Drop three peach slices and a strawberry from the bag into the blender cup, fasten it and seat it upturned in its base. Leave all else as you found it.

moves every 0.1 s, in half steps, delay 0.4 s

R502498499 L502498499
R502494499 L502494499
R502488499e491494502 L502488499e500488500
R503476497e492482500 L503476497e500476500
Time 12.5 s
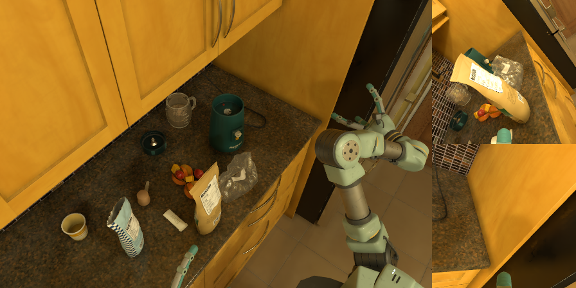C552 R618716460453508588588500547142t500418647i571541647m429541647e583685393 L495727329558507581579520442142t500582647i571459647m429459647e493778252

R501462496e494466500 L503462497e500464500
R503450497e492456500 L503448497e500452500
R503438497e490452499 L503438497e499440502
R502432499e487452501 L502432499e497436503
R501432498e487452501 L502434499e497436503
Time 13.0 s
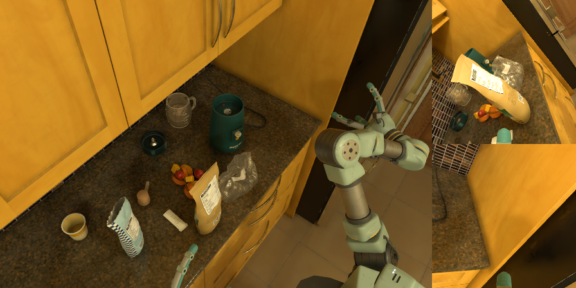C552 R618715460454508588588500547142t500418647i571541647m429541647e583684393 L495725329558507581579520442142t500582647i571459647m429459647e493776252

R501436498e489450501 L501436498e499438502
R501438496e492448500 L501440498e500442500
R503440497e494448500 L503440497e500442500
R503442497e493448502 L503444497e500446500
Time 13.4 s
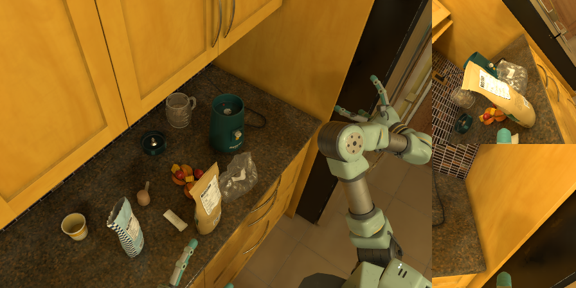C552 R618706460454508588588500547142t500418647i571541647m429541647e583676393 L495717328558507581579520442142t500582647i571459647m429459647e493768252

R503442497e493448502 L503442497e500444500
R502440499e491448502 L502440499e500442500
R502442499e493448502 L502442499e500442500
R502440499e491448502 L502442499e500442500
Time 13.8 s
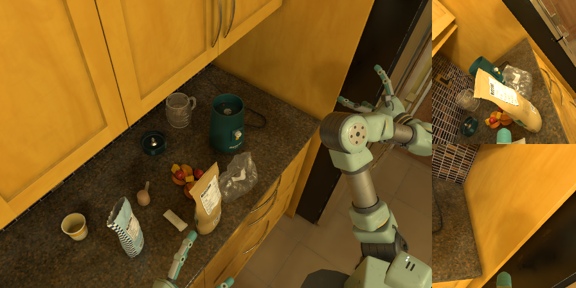C552 R618697460453508588588500547142t500418647i571541647m429541647e582667392 L495708329558507581579520442142t500582647i571459647m429459647e493758253

R503440497e491448502 L503442497e499442502
R503440497e491448502 L503440497e499442502
R503440497e491448502 L503440497e499442502
R503442497e493448502 L502442499e500444500
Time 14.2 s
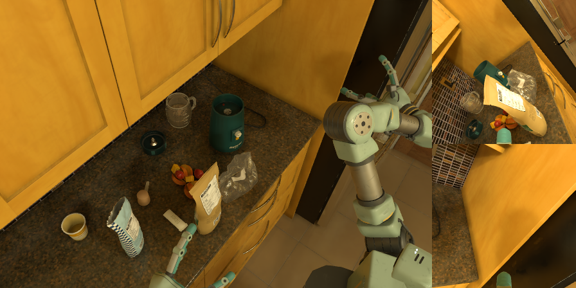C552 R618687460454508588588500547142t500418647i571541647m429541647e582658392 L495698329558507581579520442142t500582647i571459647m429459647e493749252

R502442499e493448502 L502442499e500444500
R502442499e491448502 L502442499e500442500
R502440499e491448502 L503440497e500442500
R503442497e491448502 L503442497e500442500
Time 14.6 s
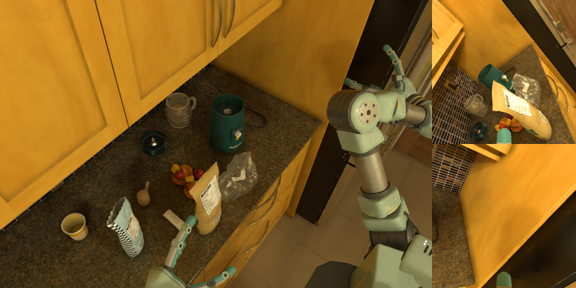C552 R618678460454508588588500547142t500418647i571541647m429541647e582649392 L495689329558507581579520442142t500582647i571459647m429459647e493740252

R501448496e493448502 L503448497e502448501
R501458496e497452505 L503458497e502458499
R503472497e495468505 L501472496
Re495486503
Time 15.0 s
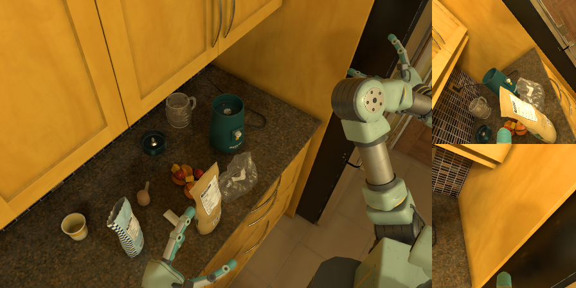C552 R618669460453508588588500547142t500418647i571541647m429541647e583640393 L495680329558507581579520442142t500582647i571459647m429459647e493731252

hold
L502496499
hold
hold
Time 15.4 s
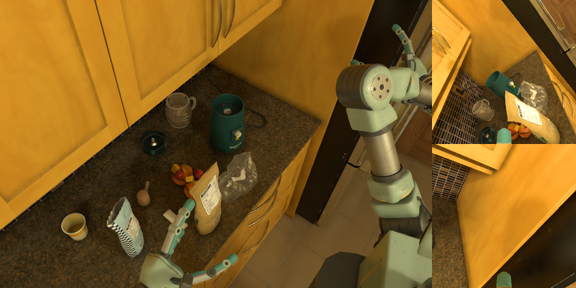C552 R618662460453508588588500547142t500418647i571541647m429541647e583631393 L495673329558507581579520442142t500582647i571459647m429459647e493724252

hold
hold
hold
R507496498501502496500
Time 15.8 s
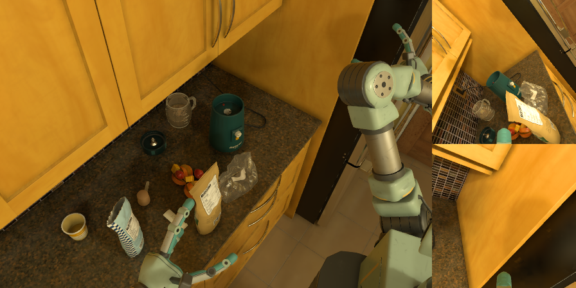C552 R618662460454508588588500547142t500418647i571541647m429541647e583630393 L495673329558507581579520442142t500582647i571459647m429459647e493724252

R512498501502504492500
R518498503503504488500e488516515
R524498502504506485500e488518522
R530498504505508481500e487522526
R536498503507508475500e487524528
R540498504506510470500e488530532
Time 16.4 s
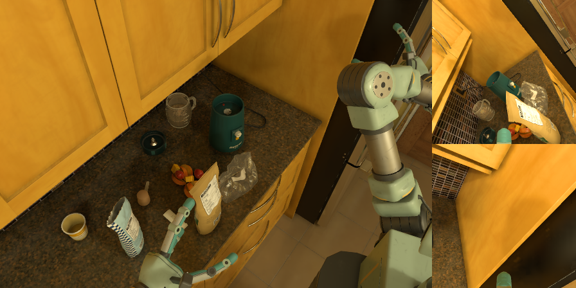C552 R618662460454509589589499546142t500418647i571541647m429541647e583631393 L495672329558507581579520442142t500582647i571459647m429459647e493724252

R545498503507512465500e487534536
R549494502506512460500e486538540
R553494501505514456500e487542544
R558490501507514450500e488546546
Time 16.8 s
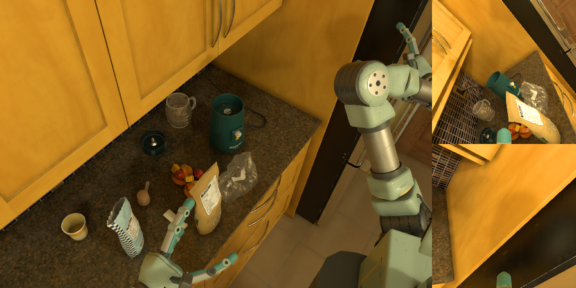C552 R622662461459511590590489543142t500418647i571541647m429541647e583633396 L495672329558507581579520442142t500582647i571459647m429459647e493723252

R560488501506514446500e489550549
R561482497505516439500e491554549
R561480495504516435500e492560554
R562474491504516429500e496564557
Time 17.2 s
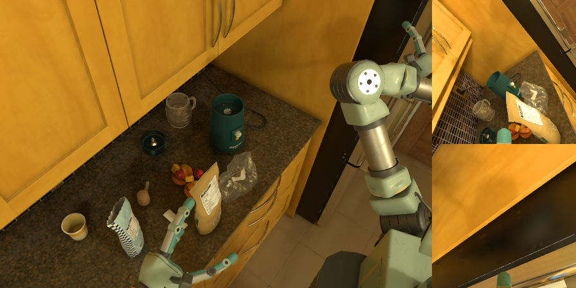C552 R629662461466515593588472537142t500418647i571541647m429541647e582637402 L495672329558507581579520442142t500582647i571459647m429459647e493723252

R560470491501516424500e501568558
R557462488499516417500e503572559
R552456484496514412500e508574558
R546450483493514407500e514580559
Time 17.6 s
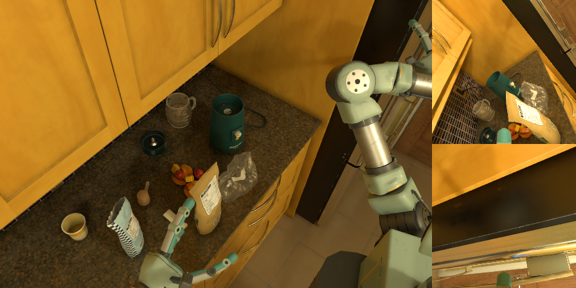C552 R640661462481522596576442528142t500418647i571541647m429541647e582644410 L495672329558507581579520442142t500582647i571459647m429459647e493723252

R538446481488514402500e518584558
R528442480485516397500e522588557
R517436482480514394500e529586555
R505434483475514390500e536588553
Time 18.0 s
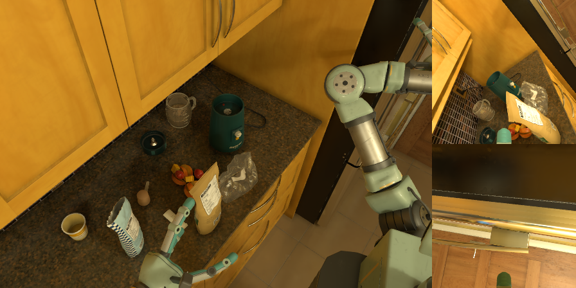C552 R649656460501527596546414524142t500418647i571541647m429541647e584654419 L495672329558507581579520442142t500582647i571459647m429459647e493723252

R491432485470516385500e543590550
R478434488465518381500e550588546
R465436493459518378500e557588544
R451444500452520376500e564586539
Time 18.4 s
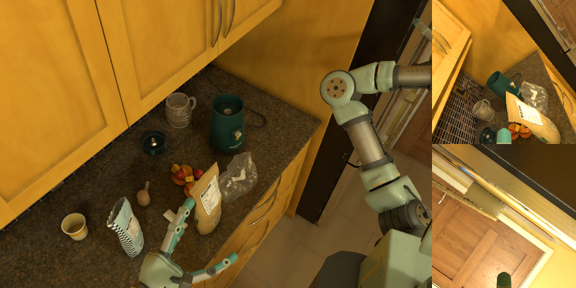C552 R655647458524529593496405530142t500418647i571541647m429541647e588666428 L495672329558507581579520442142t500582647i571459647m429459647e493723252

R439452505446524374500e571584535
R428462514440528373500e579576529
R420474521436532372500e585572524
R416490530432536373500e594562518
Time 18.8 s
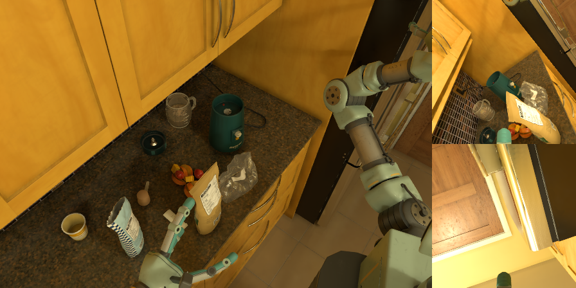C552 R653637456549522584446433550142t500418647i571541647m429541647e596679435 L495672329558507581579520442142t500582647i571459647m429459647e493723252

R415504534427542374500e596554512
R424512530427554376500e604542506
R441506514434566380500e599530501
R456486487449580386500e597516494
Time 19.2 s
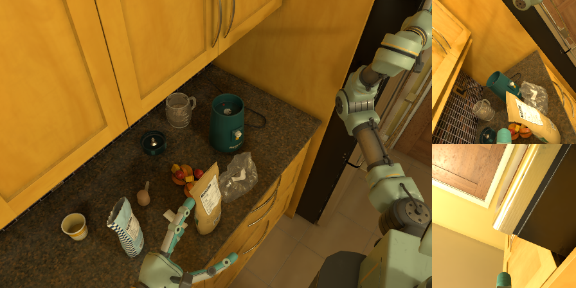C552 R643630458571505570430499571142t500418647i571541647m429541647e608692440 L495672329558507581579520442142t500582647i571459647m429459647e493723252

R465464458469584395500e585502491
R463446437486584403500e577498489
R453442428498578411500e567496488
R437446434504572414500e561496487
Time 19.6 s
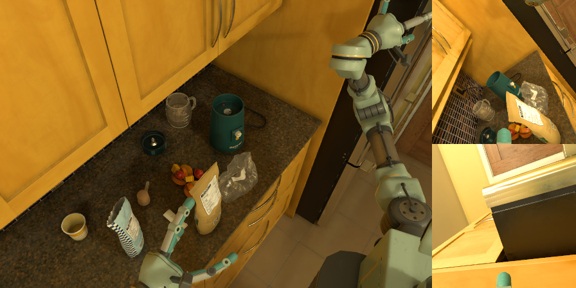C552 R630630463582476552474566571142t500418647i571541647m429541647e624699441 L495672329558507581579520442142t500582647i571459647m429459647e493723252

R418458443504568414500
R401474460504566414500
R391494476502564412500e562500483 Le501498502
R384514495501562409500e565504482
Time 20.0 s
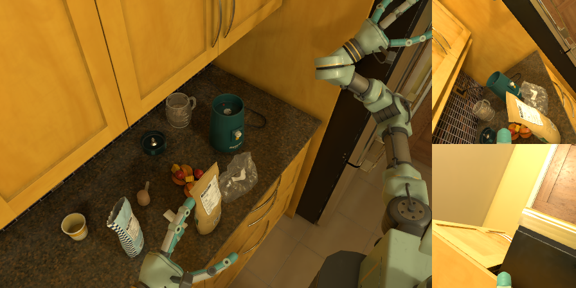C552 R624623455575437520544570556142t500418647i571541647m429541647e638699439 L495672329558507581579520442142t500582647i571459647m429459647e493723252

R386532510499560409500e566508478
R396546520496556412500e569510474
R418548522494546420500e569512472
R448540517491538430500e575514466
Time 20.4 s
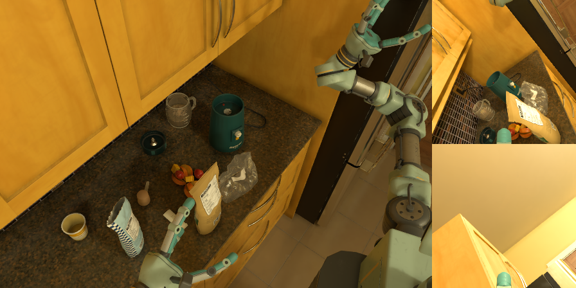C552 R611617447546411499583543535142t500418647i571541647m429541647e648698437 L495672329558507581579520442142t500582647i571459647m429459647e493723252

R473530508491530438500e576518462
R490526497490524444500e573526459 Le499498502
R492530490491522446500e564530459
R481542485494522443500e562526458
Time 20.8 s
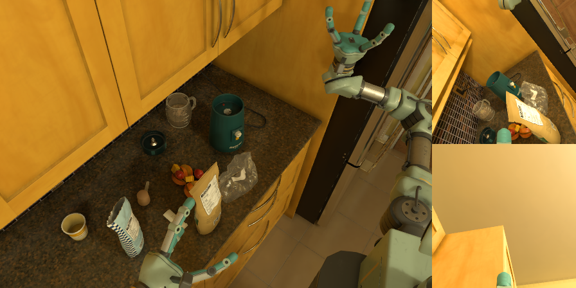C552 R592622449498400494600498504142t500418647i571541647m429541647e659700432 L495672329558507581579520442142t500582647i571459647m429459647e493723252

R461558482500524438500e551516464
R442578483506528429500e543508468
R430596484512530422500e536496472
R429612486517530420500e531486475
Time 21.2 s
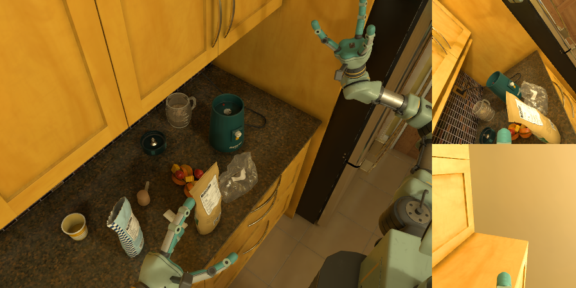C552 R585628451461408504591461487142t500418647i571541647m429541647e672703426 L495672329558507581579520442142t500582647i571459647m429459647e493723252

R437622488522530417500e529480476
R449630491524528415500e526476478
R463634492524526415500e524476477
R478638496526524416500e522472479 Le499498502
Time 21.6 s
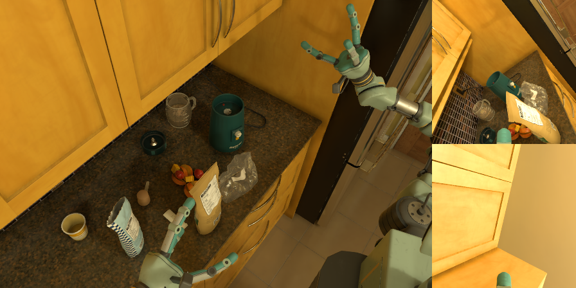C552 R577640450432428512569432475142t500418647i571541647m429541647e679706420 L495672329558507581579520442142t500582647i571459647m429459647e493723252

R492638498526522416500e522470479
R507638498528520416500e522472479
R521634499525518418500e520472480
R537628501527516420500e516466479
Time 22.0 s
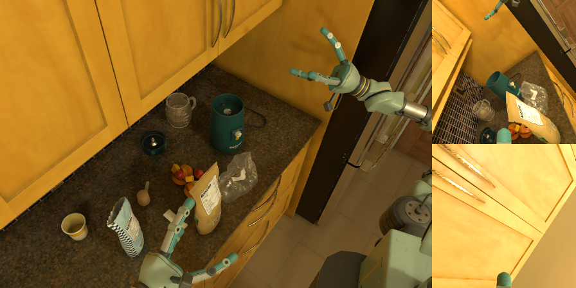C552 R566661449409463518527413459142t500418647i571541647m429541647e684703415 L495672329558507581579520442142t500582647i571459647m429459647e493723252

R551622503527514420500e516466479
R561614503527512420500e515468481
R571604504526510422500e511466482
R580594504526510424500e508468484
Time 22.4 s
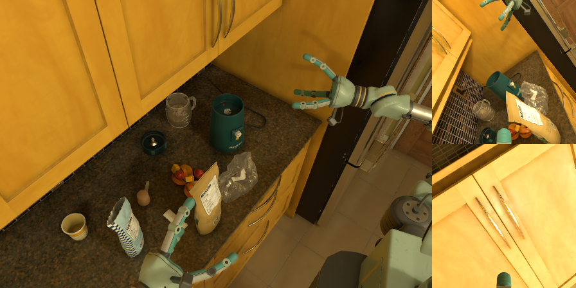C552 R566685449404503527482418446142t500418647i571541647m429541647e688698411 L495672329558507581579520442142t500582647i571459647m429459647e493723252

R586582504523508426500e508466484
R592572505523506427500e506468485
R594560504522504429500e506466485
R598550505522504429500e504464486
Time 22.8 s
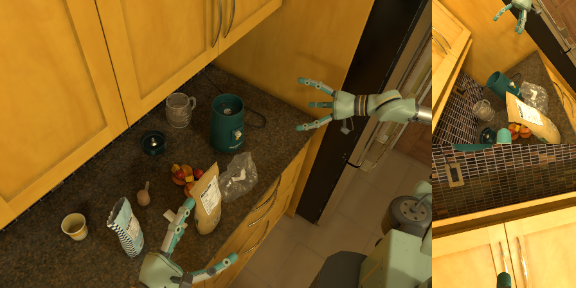C552 R575705451416539537447442439142t500418647i571541647m429541647e691693407 L495672329558507581579520442142t500582647i571459647m429459647e493723252

R598538503522504431500e501464488
R598528505521502435500e499466487
R597520502520502437500e501470488
R592510503520500439500e498472491
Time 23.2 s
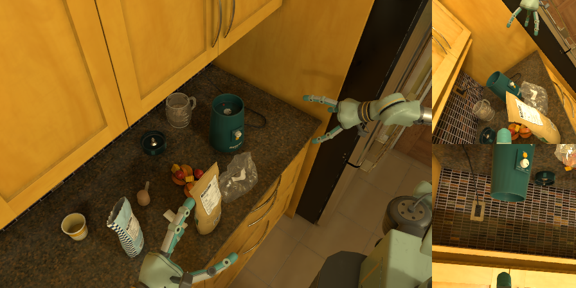C552 R589719452438563546427476436142t500418647i571541647m429541647e693689404 L495672329558507581579520442142t500582647i571459647m429459647e493723252

R588502502517500440500e498466491
R581492500517496442500e496466493
R570484500516494444500e492468498
R552476497516486444500e486468505
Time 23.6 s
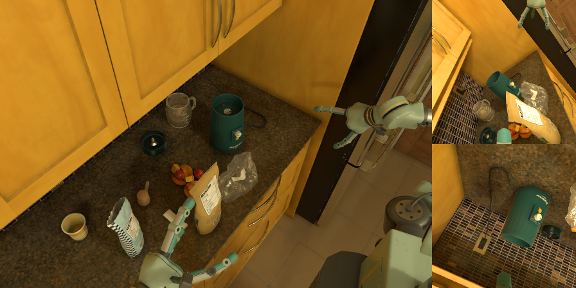C552 R605725453464576555424510436142t500418647i571541647m429541647e694684401 L495672329558507581579520442142t500582647i571459647m429459647e493723252

R524472494514476448500e478466515
R492472490510466455500
R463474484505460466500
R443480481502460478500
